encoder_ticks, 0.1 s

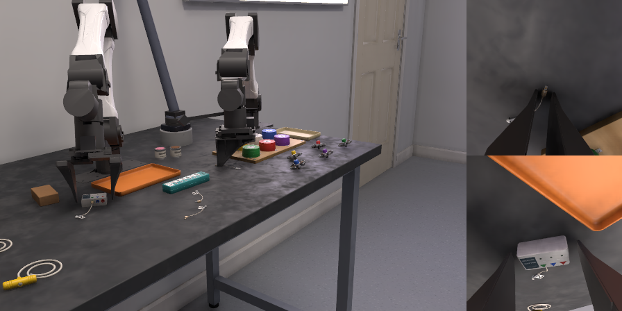R joints -43 -18 144 31 89 -5, 222 -455 817, 29 -25 -92, 62 78 -2, 70. L joints 58 39 77 61 92 96, 267 -103 813, 6 -3 -100, -61 79 -6, 16. Camera 1032 -981 1165, -61 74 -28, 78 63 -2
1554,1844,3690,2403,3062,1992,70,2707,2490,2925,2740,3091,3138,16

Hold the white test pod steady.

1554,1844,3690,2409,3065,1993,70,2707,2490,2925,2740,3091,3138,16
